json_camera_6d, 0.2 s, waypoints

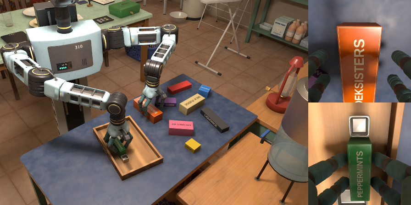R -147 177 1160, -5 78 62, -85 29 -43, 27, tips 19 -22 131, 19 22 131, -19 22 131, -19 -21 131. L -13 22 1349, -5 78 63, -77 37 -52, 80, tips 19 48 131, 19 -48 131, -19 -49 131, -19 47 131. Base. Camera 913, 5 -78 -62
{"right": {"position": [-0.147, 0.177, 1.160], "rotation": [0.517, 0.550, -0.656, -0.855, 0.288, -0.431], "gripper": 0.027, "thumb": [0.019, -0.022, 0.131], "index": [0.019, 0.022, 0.131], "middle": [-0.019, 0.022, 0.131], "ring": [-0.019, -0.021, 0.131]}, "left": {"position": [-0.013, 0.022, 1.349], "rotation": [0.635, 0.510, -0.581, -0.771, 0.369, -0.519], "gripper": 0.080, "thumb": [0.019, 0.048, 0.131], "index": [0.019, -0.048, 0.131], "middle": [-0.019, -0.049, 0.131], "ring": [-0.019, 0.047, 0.131]}, "base": [0.000, 0.000, 0.000]}

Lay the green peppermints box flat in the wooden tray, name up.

{"right": {"position": [-0.148, 0.160, 1.146], "rotation": [0.520, 0.549, -0.654, -0.853, 0.291, -0.435], "gripper": 0.038, "thumb": [0.019, -0.027, 0.131], "index": [0.019, 0.027, 0.131], "middle": [-0.019, 0.027, 0.131], "ring": [-0.019, -0.027, 0.131]}, "left": {"position": [-0.014, 0.037, 1.362], "rotation": [0.634, 0.509, -0.582, -0.771, 0.368, -0.519], "gripper": 0.071, "thumb": [0.019, 0.043, 0.131], "index": [0.019, -0.042, 0.131], "middle": [-0.019, -0.043, 0.131], "ring": [-0.019, 0.040, 0.131]}, "base": [0.000, 0.000, 0.000]}
